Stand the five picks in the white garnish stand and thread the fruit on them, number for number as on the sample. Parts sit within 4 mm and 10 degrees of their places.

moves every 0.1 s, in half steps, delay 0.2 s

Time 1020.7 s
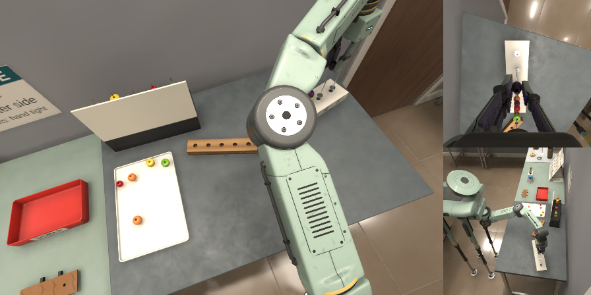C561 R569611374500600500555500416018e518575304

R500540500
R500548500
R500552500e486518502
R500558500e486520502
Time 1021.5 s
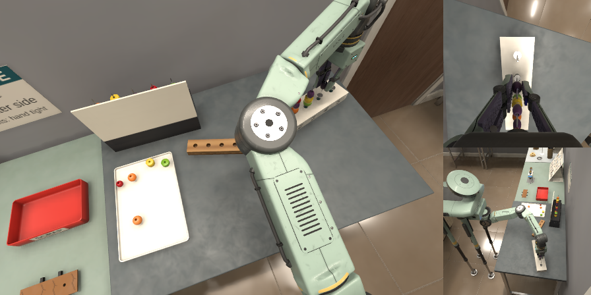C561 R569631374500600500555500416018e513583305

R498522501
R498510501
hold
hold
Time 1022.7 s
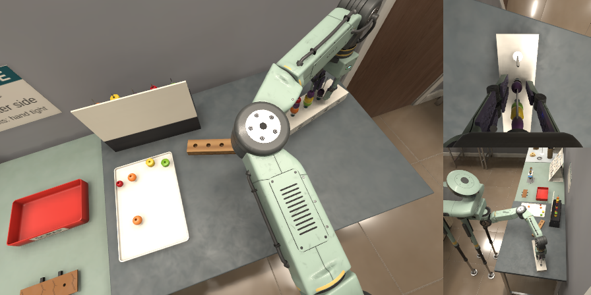C561 R568638374500600500555500416034e511587305

R500476500
R496450498
R488424495e505460488
R467412486
R444414476
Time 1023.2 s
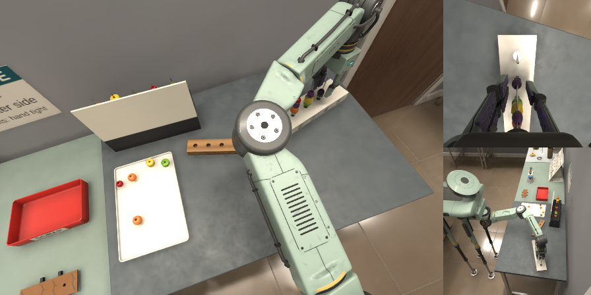C561 R568633374500600500555500416034e511585305

R422432469
R410454463e438474453
R401472460e431482448
R397484458e427490444
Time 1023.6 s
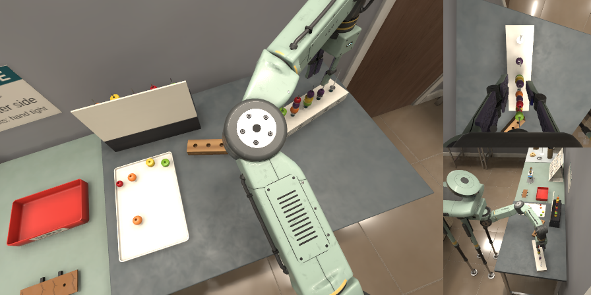C561 R558616370500600501555501416034e506577299

R397494458e429500442
R399502460e434504443
R397508458e437508440
R397512458e442510439
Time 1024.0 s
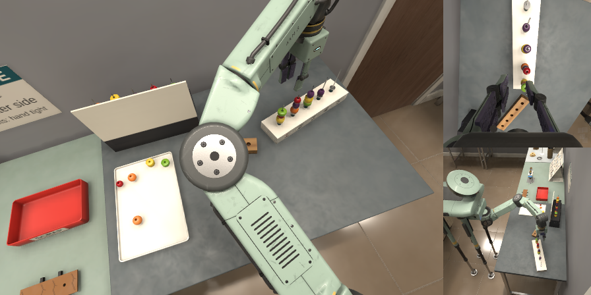C561 R537612361500600501555501416034e490574287

R397516458e443514438
R397518458e449516439
R397520458e453516438
R399524457e456520438
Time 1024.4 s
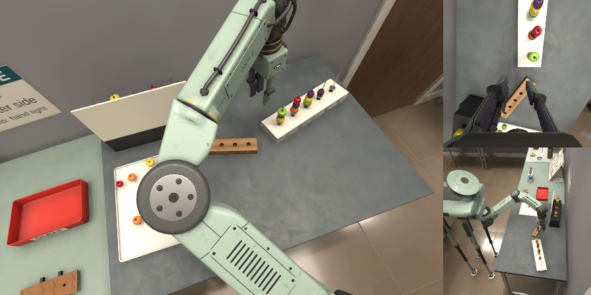C561 R515614353500600501555500416034e477577274

R400526458e460522440
R401526460e465524443
R400526458e470524445
R400526458e474520444
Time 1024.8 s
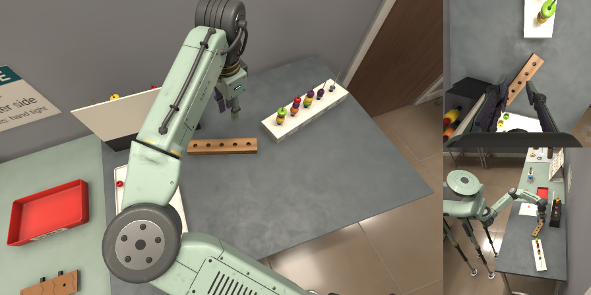C561 R494619344500600501555500416034e468581260

R397526458e478516445
R401526460e481518449
R400526458e483520454
R400526458e485522457
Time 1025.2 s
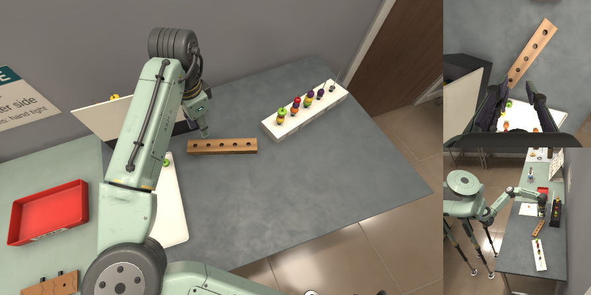C561 R473624335500600500555500416034e462585248

R401526460e488520463
R401528460e490518466
R399528460e491518471
R401528460e494516477
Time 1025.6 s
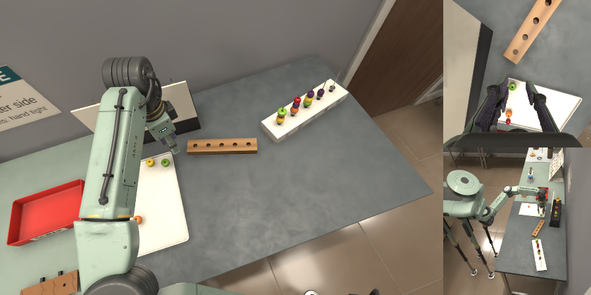C561 R452630326501600500555500416034e459590239

R401528460e495516481
R404530460e496516485
R421528467
R448524478
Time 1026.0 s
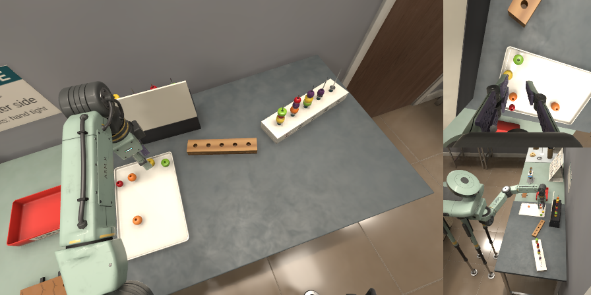C561 R431635318501600500555500416034e457594233

R473516489
hold
hold
hold
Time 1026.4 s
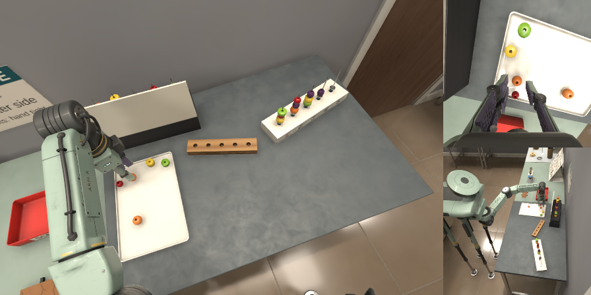C561 R419640313500600500555500416034e456597232

R500500500
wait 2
R499510498
R499522498
R499534498
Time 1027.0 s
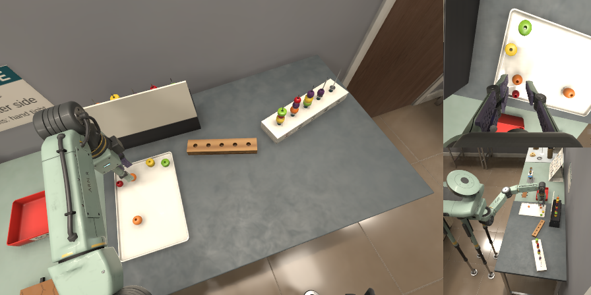C561 R419641313500600500555500416034e456597232

R500536500
R500532500
R500524500
R500512500
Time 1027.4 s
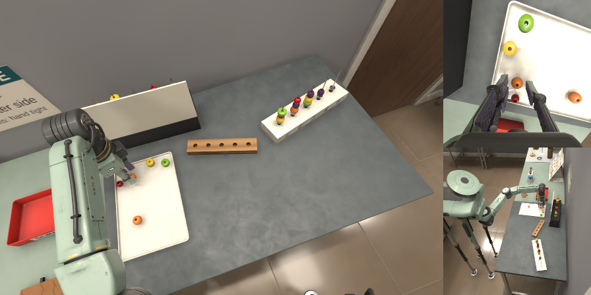C561 R419647312500600500555500416034e456600231

hold
hold
R500500500500500500486
hold
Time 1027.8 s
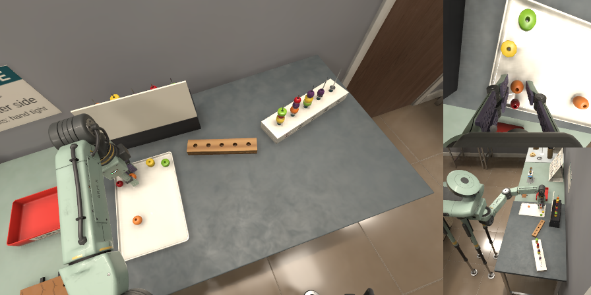C561 R419650312500600500555500416034e456602231

hold
hold
hold
hold
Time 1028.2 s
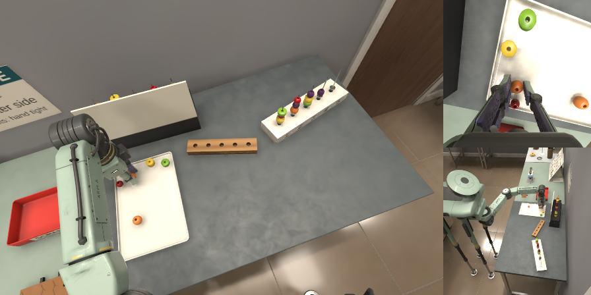C561 R419650312500600500555500416023e456602231

R500498500
R500488500e501486502
R505476503
R529468513
R556470524
R579470533e504482507
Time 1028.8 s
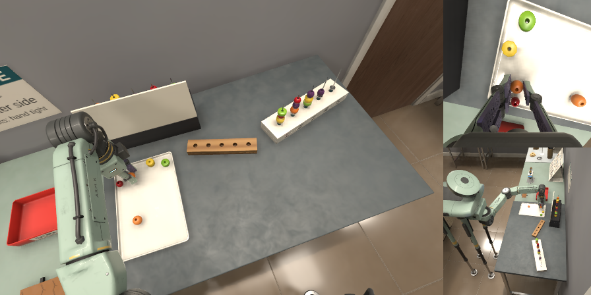C561 R419647313500600500555500416023e456600231

R594470538e504478515
R600470542e505480522
R601472543e506482529
R603472542e507484533
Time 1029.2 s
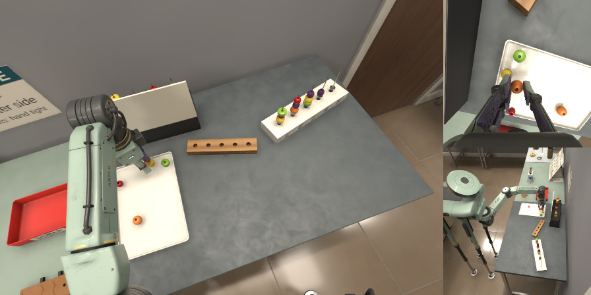C561 R434641319499600500555501416023e457596232

R601472540e509482539
R605472542e512480545
R604472544e514480548
R604472544e516482554
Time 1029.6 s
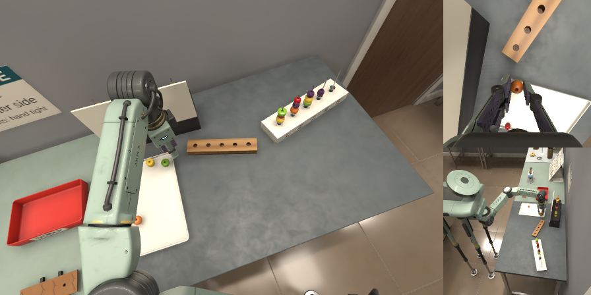C561 R455635328499600500555500416023e458593239

R604474544e520478556
R603472542e524476560
R600474542e527478561
R601474543e531480562
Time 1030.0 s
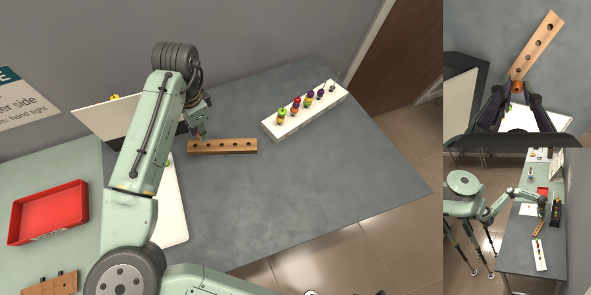C561 R477629337500600500555500416023e462588250

R603474542e535480564
R603474542e541478568
R603474542e546478568
R601476543e551480567
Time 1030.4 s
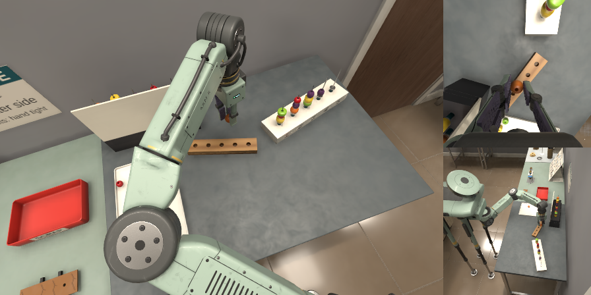C561 R499624345500600500555500416023e468584263

R604474544e556482568
R603474542e559484565
R603476542e565484563
R603478542e571484560
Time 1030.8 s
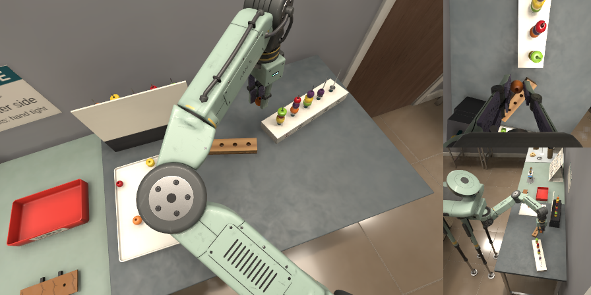C561 R520618355500600500555500416023e479579277

R603478542e576488559
R604478544e583488559
R603480542e587490555
R603484542e592494551
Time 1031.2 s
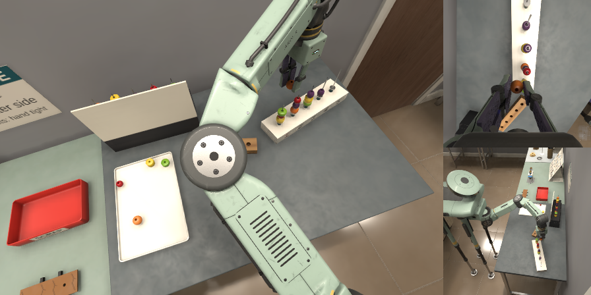C561 R542613363500600500555500416023e494576291

R596490540e590498542
R572500531e568504532
R541508518e535506517
R516508507e512504508
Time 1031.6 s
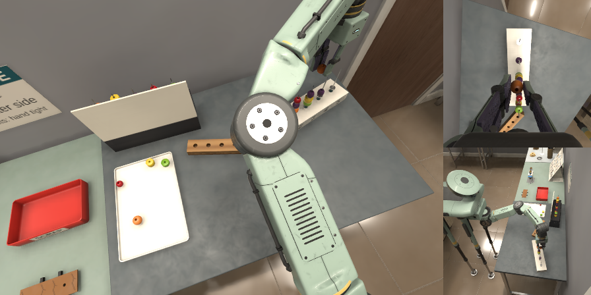C561 R563610372500600499555499416023e514575302

R505504503e504500502
hold
hold
hold
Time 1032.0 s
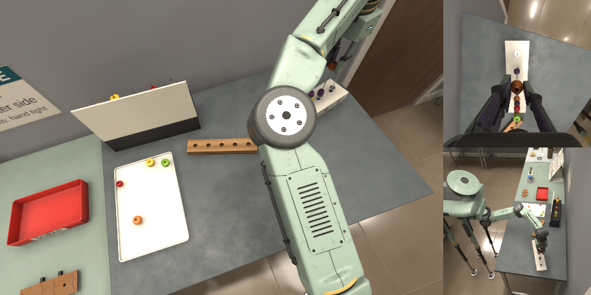C561 R569611375500600500555500416023e518575304

R499514498
R499528498
R499538498
R500542500
R502548499
